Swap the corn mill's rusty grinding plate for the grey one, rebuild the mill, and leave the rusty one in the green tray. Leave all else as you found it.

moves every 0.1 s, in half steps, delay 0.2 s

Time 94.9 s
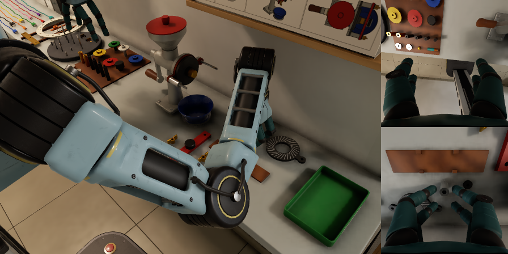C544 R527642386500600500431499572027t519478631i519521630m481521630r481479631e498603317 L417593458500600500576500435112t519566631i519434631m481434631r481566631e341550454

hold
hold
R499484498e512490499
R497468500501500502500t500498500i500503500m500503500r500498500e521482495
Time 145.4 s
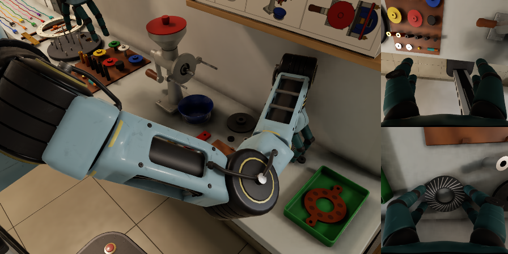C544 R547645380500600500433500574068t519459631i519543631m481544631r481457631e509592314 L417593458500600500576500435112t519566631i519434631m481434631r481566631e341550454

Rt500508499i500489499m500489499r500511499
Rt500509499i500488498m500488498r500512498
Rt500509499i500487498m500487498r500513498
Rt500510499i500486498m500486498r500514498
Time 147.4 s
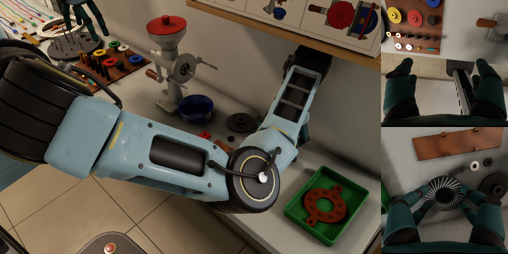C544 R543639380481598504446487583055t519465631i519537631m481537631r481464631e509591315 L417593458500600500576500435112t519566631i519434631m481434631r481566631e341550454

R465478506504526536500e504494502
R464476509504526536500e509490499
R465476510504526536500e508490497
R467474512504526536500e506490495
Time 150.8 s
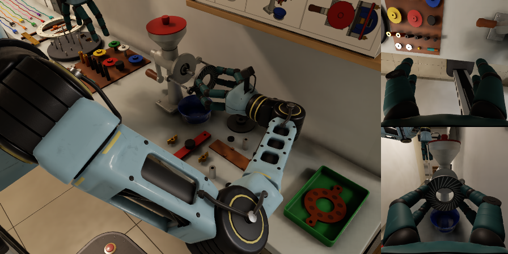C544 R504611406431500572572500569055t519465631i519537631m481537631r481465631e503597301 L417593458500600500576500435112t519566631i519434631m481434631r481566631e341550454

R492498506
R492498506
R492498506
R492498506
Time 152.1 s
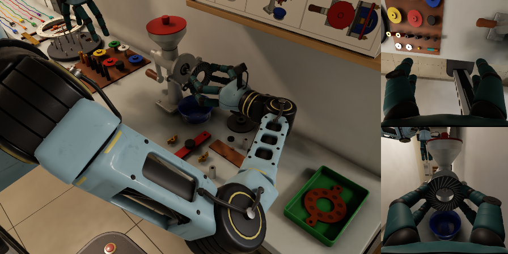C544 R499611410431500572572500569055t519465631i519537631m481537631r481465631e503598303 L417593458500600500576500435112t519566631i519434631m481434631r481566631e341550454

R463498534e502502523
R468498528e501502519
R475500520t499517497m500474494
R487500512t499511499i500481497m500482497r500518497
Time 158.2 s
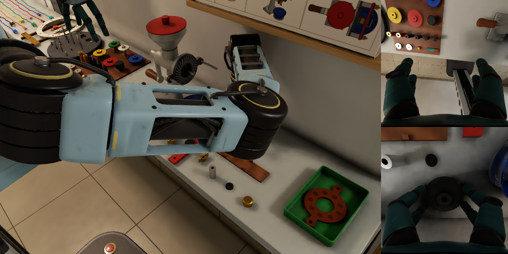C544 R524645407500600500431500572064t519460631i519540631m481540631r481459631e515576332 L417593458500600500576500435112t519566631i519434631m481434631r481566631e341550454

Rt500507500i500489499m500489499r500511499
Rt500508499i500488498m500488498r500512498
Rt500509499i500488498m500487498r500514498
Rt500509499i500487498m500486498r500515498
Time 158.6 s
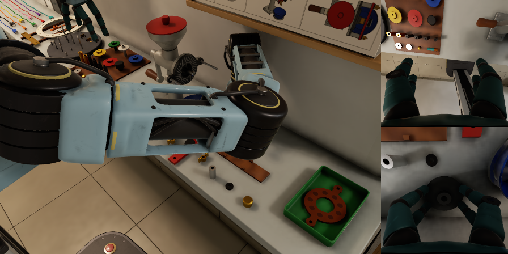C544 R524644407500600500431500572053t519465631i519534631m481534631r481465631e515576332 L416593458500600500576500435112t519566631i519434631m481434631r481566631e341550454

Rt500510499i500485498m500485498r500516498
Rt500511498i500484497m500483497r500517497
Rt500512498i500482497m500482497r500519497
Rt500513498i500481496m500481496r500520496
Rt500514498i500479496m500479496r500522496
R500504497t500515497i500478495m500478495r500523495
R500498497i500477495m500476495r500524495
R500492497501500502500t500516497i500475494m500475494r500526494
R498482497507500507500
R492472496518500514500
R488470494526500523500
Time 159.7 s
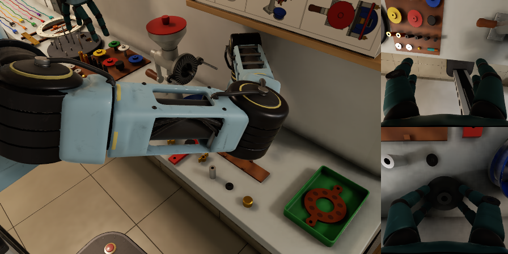C544 R524644407500600500431500572052t519466631i519534631m481534631r481466631e515576331 L417593458500600500576500435112t519566631i519434631m481434631r481566631e341550454

R485472493531500529500
R485472493533500533500
R484470492533500533500
R483466493533500533500
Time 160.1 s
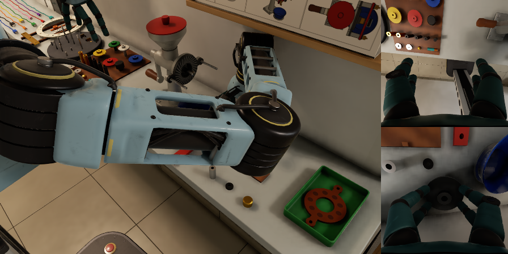C544 R522640406488598513432482571052t519466631i519534631m481534631r481466631e517576324 L417593458500600500576500435112t519566631i519434631m481434631r481566631e341550454

R483462493535500534500
R484454492535500534500
R484450492535500534500
R483448490535500534500
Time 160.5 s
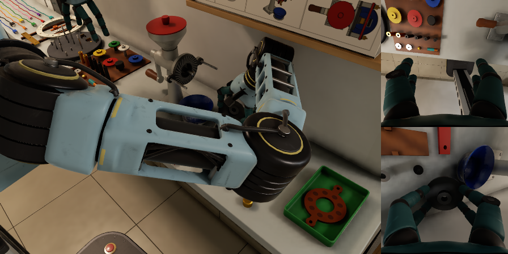C544 R519634406469590532438456565052t519466631i519534631m481534631r481465631e517577314 L417593458500600500576500435112t519566631i519434631m481434631r481566631e341550454

R481448491535500534500
R480446492535500534500
R479446495535502534500
R479450495533502533500
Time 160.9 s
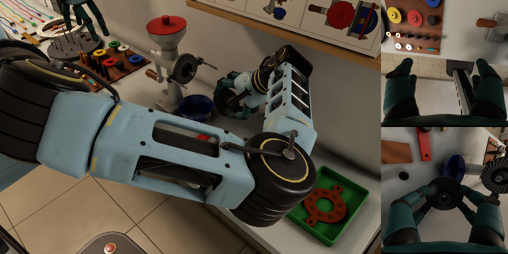C544 R515624405450570550452429552052t519466631i519534631m481534631r481465631e516578306 L417593458500600500576500435112t519566631i519434631m481434631r481566631e341550454

R479456498535500531500
R474464499535500531500
R472470503536500533500
R469480505535502531500
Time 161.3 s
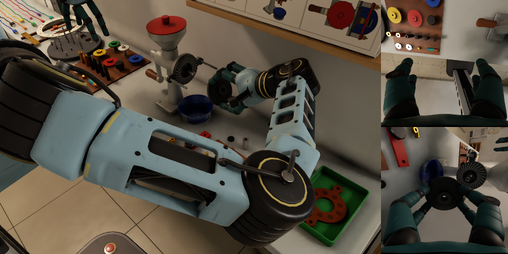C544 R511615404439548563468412535052t519466631i519534631m481534631r481465631e515580300 L417593458500600500576500435112t519566631i519434631m481434631r481566631e341550454

R465486510535500531500
R460496519537500530500
R454500526534500530500
R457504529525502521500
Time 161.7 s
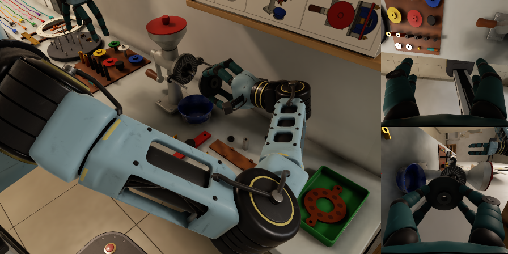C544 R507612406433524570484403518052t519466631i519534631m481534631r481465631e511586298 L417593458500600500576500435112t519566631i519434631m481434631r481566631e341550454

R461502528517500513500
R474500519507500507500
hold
hold
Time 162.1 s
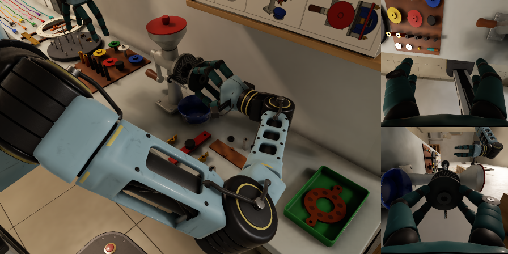C544 R499612411431501572499400501052t519466631i519534631m481534631r481465631e506594302 L417593458500600500576500435112t519566631i519434631m481434631r481566631e341550454

R499498498
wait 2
R497496502502500499500
R494494505
R492494506
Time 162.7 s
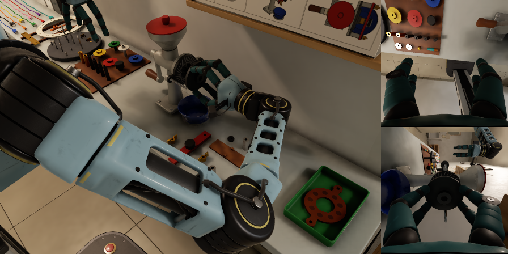C544 R498612412431500572500400501052t519466631i519534631m481534631r481465631e506595303 L417593458500600500576500435112t519566631i519434631m481434631r481566631e341550454

R494496505
R494498505
R492498506
R490498507
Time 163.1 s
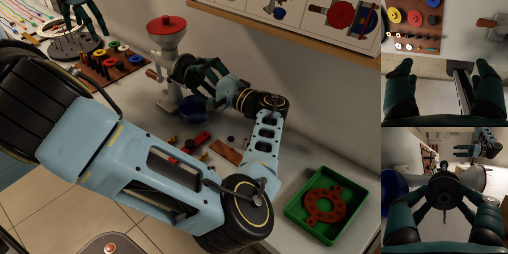C544 R497611413431500572500400500052t519466631i519534631m481534631r481465631e505595304 L417593458500600500576500435112t519566631i519434631m481434631r481566631e341550454

R492498506
R494498502
R496498501
hold
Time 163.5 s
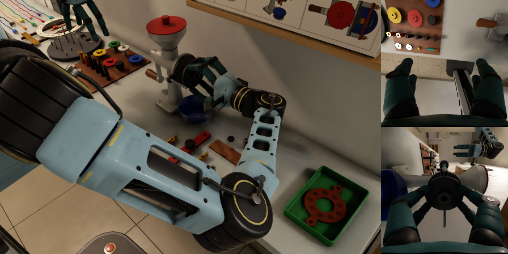C544 R496611415431500572500400500052t519466631i519534631m481534631r481465631e505596305 L417593458500600500576500435112t519566631i519434631m481434631r481566631e341550454

hold
hold
R490498507
R482498516
R476496522
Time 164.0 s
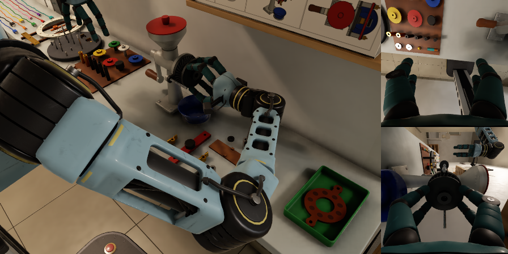C544 R495611415431500572500400500052t519466631i519534631m481534631r481465631e505596305 L417593458500600500576500435112t519566631i519434631m481434631r481566631e341550454

R480498520t500517497m500474494
R487498512t500511498i500482496m500482496r500519496
Rt500501500i500496500m500496500r500504500
Rt500494500i500506500m500507500r500494500
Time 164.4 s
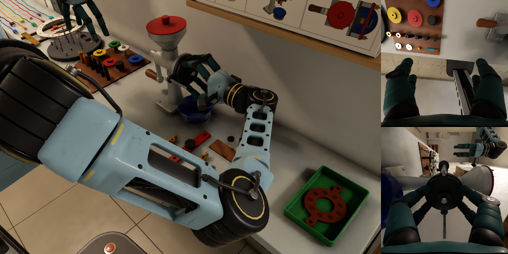C544 R492611418431500572500400500052t519466631i519534631m481534631r481465631e505597307 L417593458500600500576500435112t519566631i519434631m481434631r481566631e341550454

Rt499492500i500508500m500509500r500493500
Rt499492500i500510500m500510500r500492500
Rt500497500i500506500m500506500r500493500
Ri500502500m500502500r500495500
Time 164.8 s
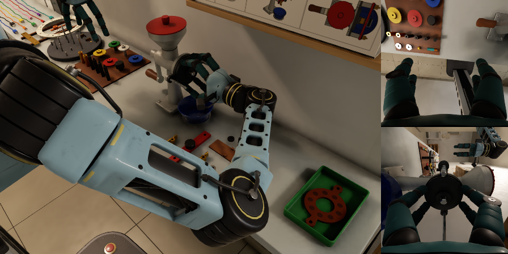C544 R492611419431500572500400500063t519460631i519539631m481539631r481461631e505597308 L417593458500600500576500435112t519566631i519434631m481434631r481566631e341550454

Rr500499500
Rm500499500r500501500
Rr500502500
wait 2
R509498486
R521498475
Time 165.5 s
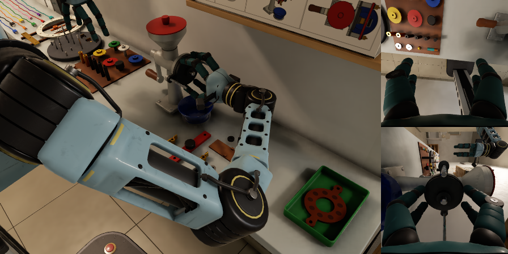C544 R492611419431500572500400500068t519458631i519542631m481542631r481457631e505597308 L417593458500600500576500435112t519566631i519434631m481434631r481566631e341550454

R535498460
R545500450t500506500i500494500m500494500r500506500
R550500439498500497500t500512500i500488500m500488500r500512500
R549502435490500490500t500512500i500488500m500488500r500512500
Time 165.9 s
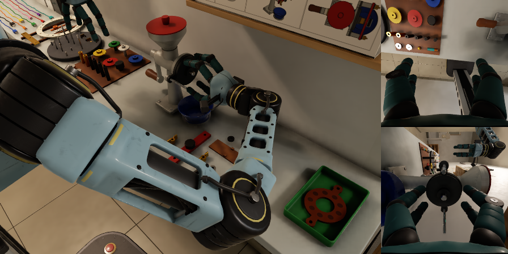C544 R494611417431500572500400500068t519458631i519542631m481542631r481458631e505596306 L417593458500600500576500435112t519566631i519434631m481434631r481566631e341550454

R537508432476500478500t500512500i500488500m500488500r500512500
R521514430464500467500t500511500i500488500m500488500r500512500
R510520431455500458500t500504500i500494499m500493499r500507499
R504524433453500455500t500503500i500496500m500496500r500504500
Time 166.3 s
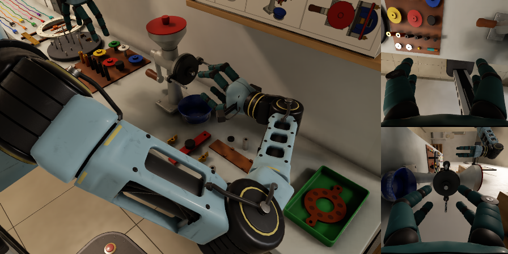C544 R503612405432509573494400506044t519471631i519531631m481530631r481469631e508590298 L417593458500600500576500435112t519566631i519434631m481434631r481566631e341550454

R499526437452500453500t500504499i500494498m500493498r500507498
R496526436450498455500t500511497i500485496m500485495r500516495
R497526438450498455500t500503499i500496499m500496499r500505499
R497526438450498455500t500506498i500490497m500490497r500510497
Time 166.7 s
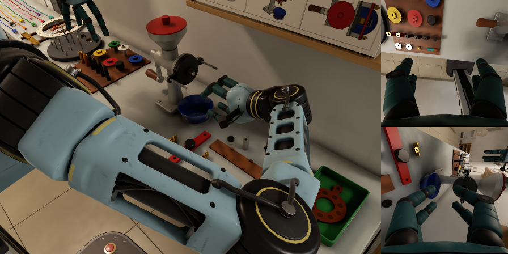C544 R505616395438541567472409529031t519476631i519524631m481523631r481476631e512576287 L417593458500600500576500435112t519566631i519434631m481434631r481566631e341550454

R497528438452500453500t500495502i500506503m500507503r500493503
R496528439453500455500
R496528439451500456500
R494530440450500455500i500504501
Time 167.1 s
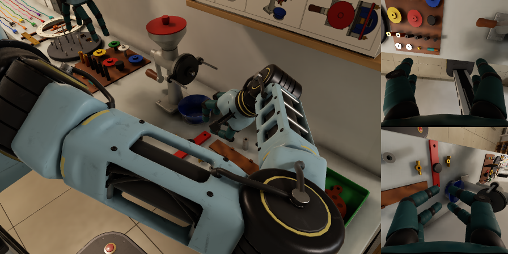C544 R505623382456577546447436556014t519484629i519514628m481513628r481487629e513566282 L417593458500600500576500435112t519566631i519434631m481434631r481566631e341550454

R495534442450500455500r500498500
R494536447453500455500
R495536459460500462500
R496534474470500472500
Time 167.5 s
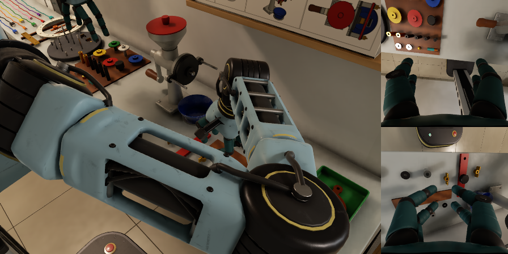C544 R505629371481596521434471570026t519479631i519521631m481521631r481479631e514565283 L417593458500600500576500435112t519566631i519434631m481434631r481566631e341550454

R495524486481500484500
hold
hold
hold
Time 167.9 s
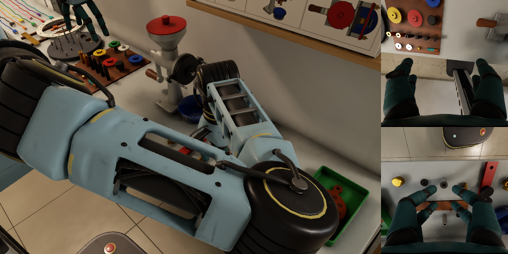C544 R505635365499600502432498573027t519479631i519522631m481521631r481479631e515571288 L417593458500600500576500435112t519566631i519434631m481434631r481566631e341550454

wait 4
R497500500
hold
hold
hold
R499508498
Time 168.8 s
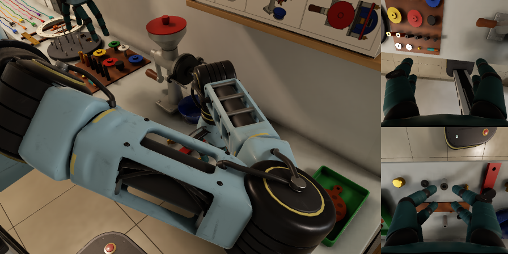C544 R505636365500600500432500573027t519479631i519522631m481521631r481479631e515572289 L417593458500600500576500435112t519566631i519434631m481434631r481566631e341550454

R499516498500498500500
R499522498
R500524497
R500522497
R499520498500500500500
